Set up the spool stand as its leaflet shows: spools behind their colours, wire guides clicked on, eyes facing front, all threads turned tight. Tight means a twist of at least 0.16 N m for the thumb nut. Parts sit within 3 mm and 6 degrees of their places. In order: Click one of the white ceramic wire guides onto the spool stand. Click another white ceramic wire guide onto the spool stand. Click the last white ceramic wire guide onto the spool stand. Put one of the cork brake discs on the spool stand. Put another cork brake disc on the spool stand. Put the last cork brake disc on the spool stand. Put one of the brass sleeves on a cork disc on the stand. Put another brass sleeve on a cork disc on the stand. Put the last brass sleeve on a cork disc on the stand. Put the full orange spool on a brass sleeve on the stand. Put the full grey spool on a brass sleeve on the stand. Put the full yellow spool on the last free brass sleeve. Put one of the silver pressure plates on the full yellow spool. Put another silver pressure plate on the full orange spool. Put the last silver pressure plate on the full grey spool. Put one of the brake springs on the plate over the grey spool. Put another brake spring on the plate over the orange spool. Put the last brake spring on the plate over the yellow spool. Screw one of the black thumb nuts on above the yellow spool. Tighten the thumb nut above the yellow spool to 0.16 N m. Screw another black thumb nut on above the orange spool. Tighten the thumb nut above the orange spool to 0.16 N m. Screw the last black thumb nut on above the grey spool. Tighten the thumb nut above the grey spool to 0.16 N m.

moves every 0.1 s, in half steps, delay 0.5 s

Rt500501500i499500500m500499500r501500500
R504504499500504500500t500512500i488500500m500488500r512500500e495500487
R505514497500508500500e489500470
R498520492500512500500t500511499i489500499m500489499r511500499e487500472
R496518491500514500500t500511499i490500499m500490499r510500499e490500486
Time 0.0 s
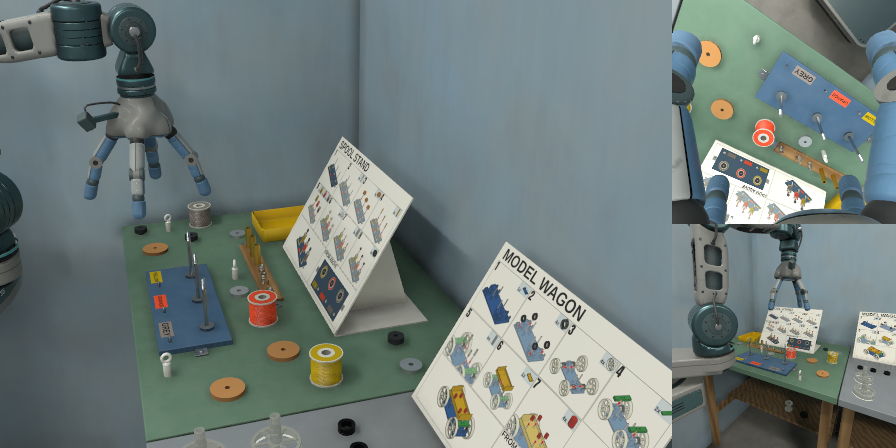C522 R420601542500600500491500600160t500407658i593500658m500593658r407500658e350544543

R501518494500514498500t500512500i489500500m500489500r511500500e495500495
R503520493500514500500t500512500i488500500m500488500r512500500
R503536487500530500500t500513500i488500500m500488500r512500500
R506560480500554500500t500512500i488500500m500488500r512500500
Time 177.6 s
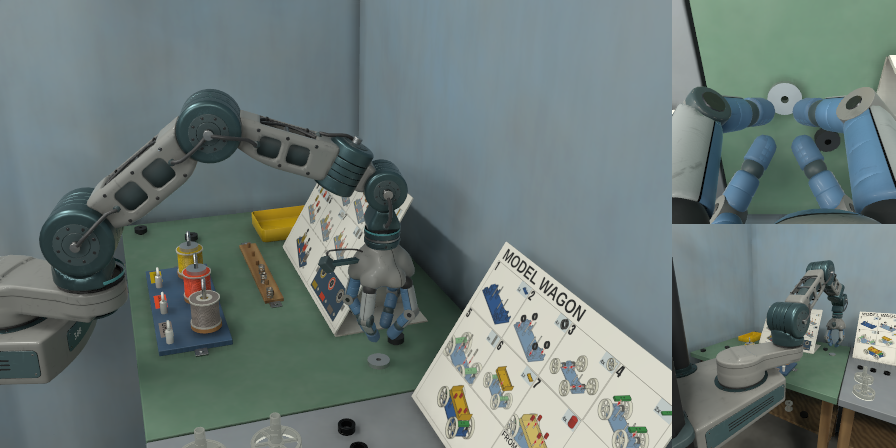C522 R517663533500600500546500589028t500476657i524500657m500523657r477500658e451569525

R500506500
hold
Rt500501500
Rt500500501i494500500m500495500
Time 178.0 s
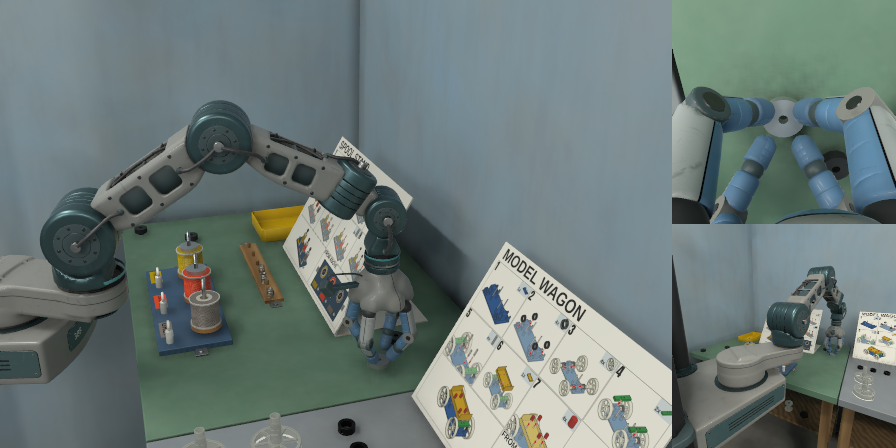C522 R517674533500600500546500589028t500476657i524500657m500523657r477500658e454574526

Ri490500500r501500500
R500502500t500501500i499500500m500499500
Rt500504498i497500497m500496497r507500497
Rt500508497i494500496m500492496r511500496
Rt500508497i492500496m500491496r511500495
Rt500506498i492500497m500492497r509500497
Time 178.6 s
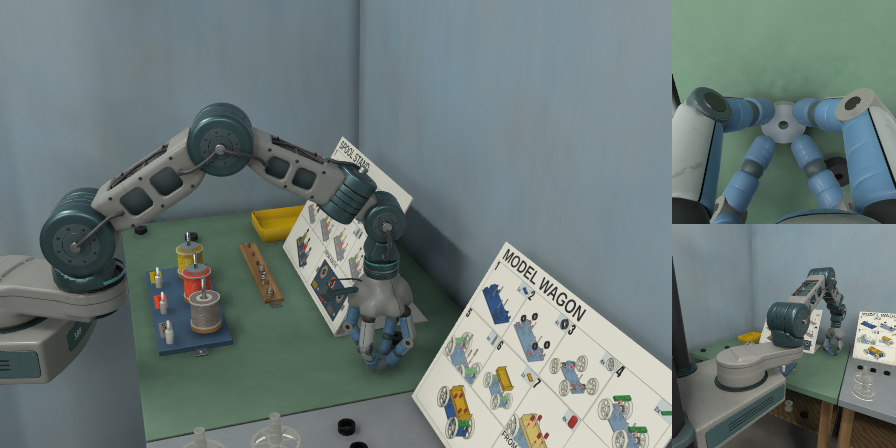C522 R517675533500600500546500589027t500476658i522500658m500522658r476500658e454575526

R500502500t500505498i491500496m500491496r510500496
R498496500t500506497i490500495m500490495r511500495
R492474502t500507497i489500495m500489495r512500495
R479450507t500505498i491500496m500491496r510500496
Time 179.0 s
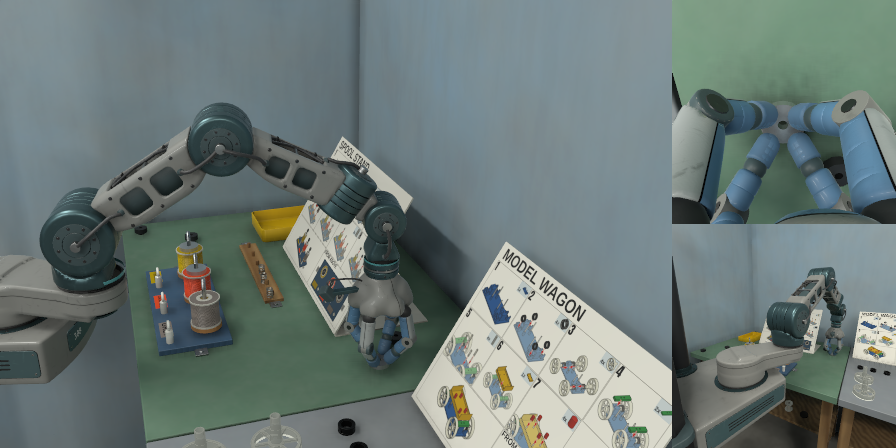C522 R517675533500600500546500589018t500481656i518500656m500518656r481500656e454575526

R444438517t500504499i493500497m500493497r508500497
R412438529t500504498
R391444534r509500496
R384452538t500505497i491500496m500491496r510500495
R382456538t500506497i490500495m500490495r511500494
R382458538499502502500t500507497i489500495m500489495r512500494
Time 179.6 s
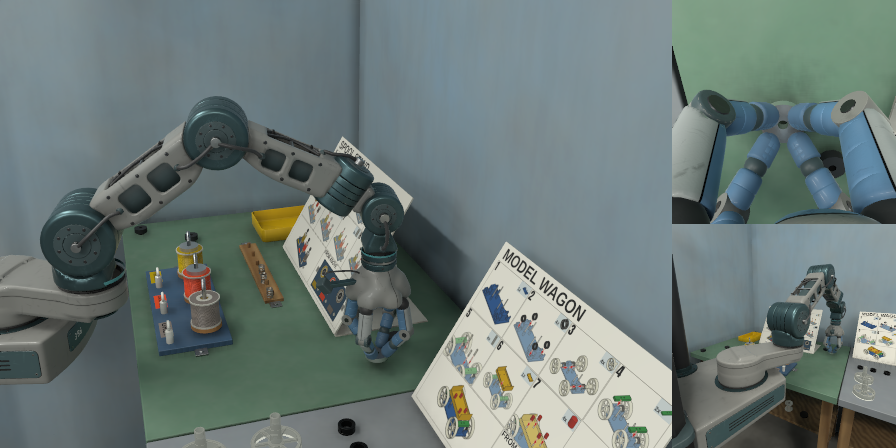C522 R515670534500600500546500589018t500481656i518500656m500518656r481500657e452571526

R379458537
R380458539
R380458539
R380460539
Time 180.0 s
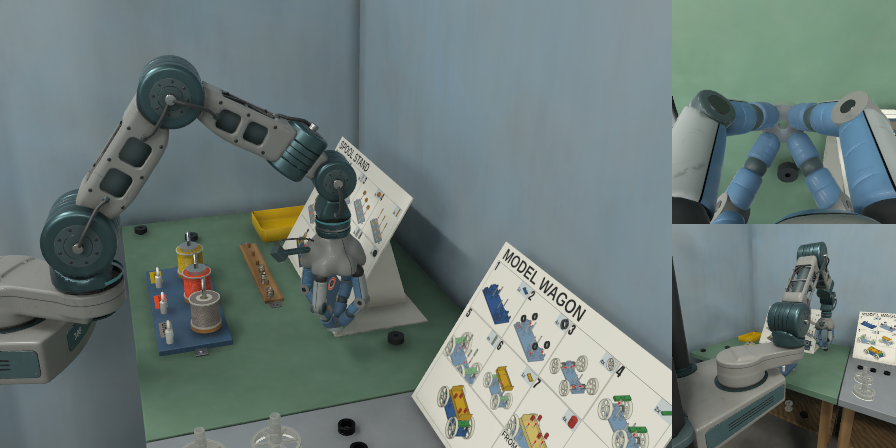C522 R494658540501600500546499589018t500481656i518500656m500518656r481500657e434555527

R382464538e410498460
R387470537e427506452
R410490529e458508461
R441508520e486504475
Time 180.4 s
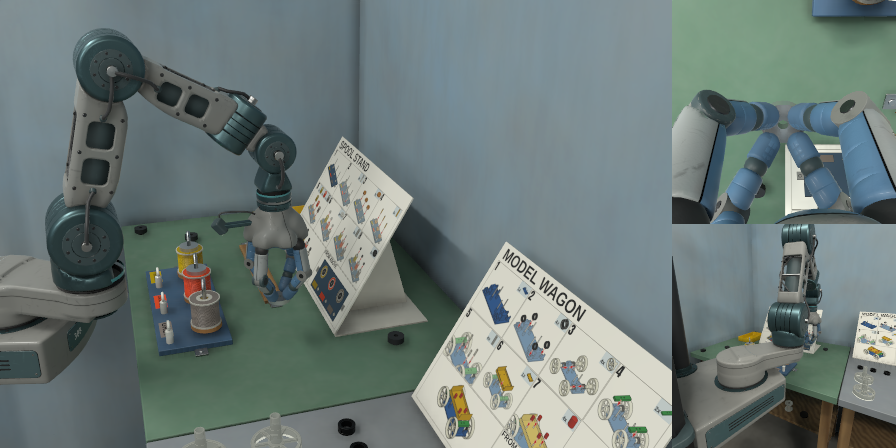C522 R469649548501600500547500588018t500481656i518500656m500518656r481500657e412546525

R472510511e500500490
R490504502
R498500500t500505497i491500495m500491495r510500495
Rt500504498i493500496m500493496r508500496
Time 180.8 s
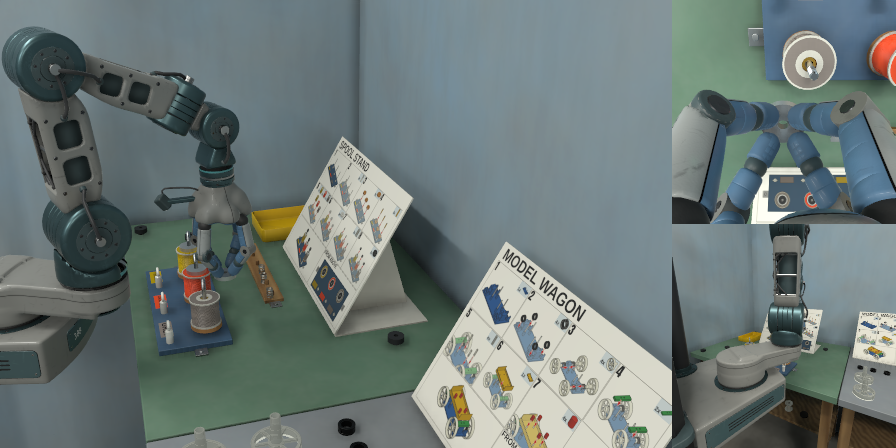C522 R445642556502600500547500588018t500481656i518500656m500518656r481500657e392545517

Ri493500497m500493497
hold
R498502500
R499506502
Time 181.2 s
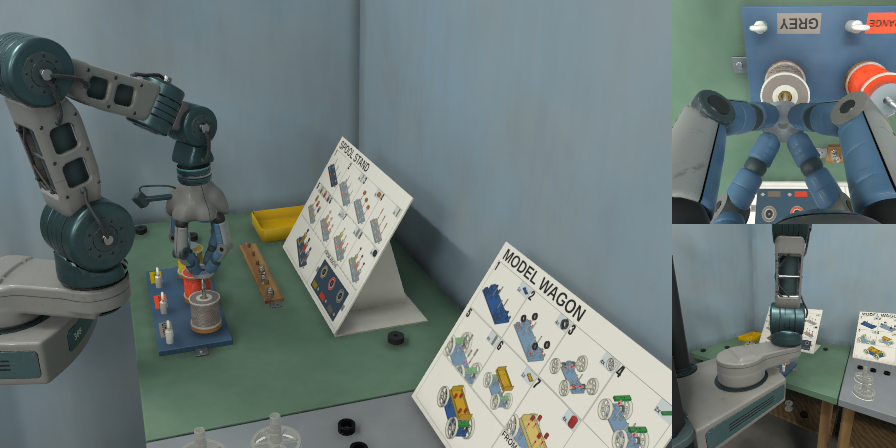C522 R437643558501600500547500588018t500481656i518500656m500518656r481500657e390545513

R499510502
R500512500e510496498
R500512500e510496498
R500512498502500500500e506498501
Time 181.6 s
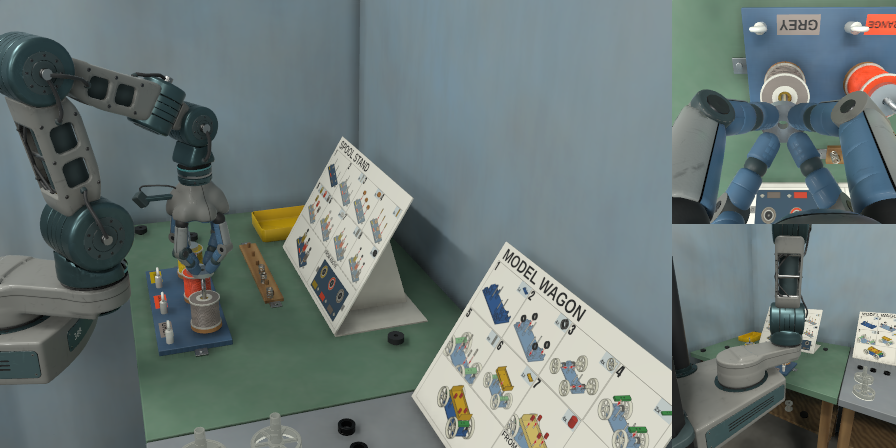C522 R437643559500600500547500588018t500481656i518500656m500518656r481500657e390545513

R498512500e504498501
R500510500e507498503
R500510500e507498504
R500512500e507498504
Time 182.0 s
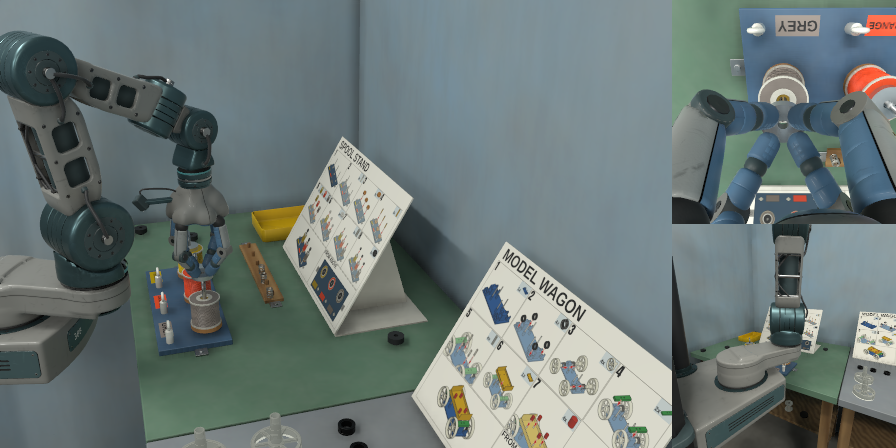C522 R436645559500600499547500588018t500481656i518500656m500518656r481500657e392545514

R500512500e507500504
R500510498e507500503
R500510500
R500512500
